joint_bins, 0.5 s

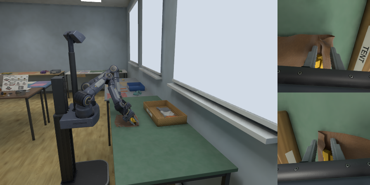R joints -51 84 -63 122 -30 -44 -21, 506 -167 27, 65 0 -76, -76 -1 -65, 31. L joints -9 59 9 115 49 -43 -135, 506 66 26, 61 0 -79, 79 1 61, 29. Torso joints 596. Base. Camera 260 -1587 688, 19 95 -25, 98 -19 0

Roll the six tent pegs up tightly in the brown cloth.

130 124 128 123 121 134 130 72 125 128 126 123 134 130 124 68 128 128 128 128
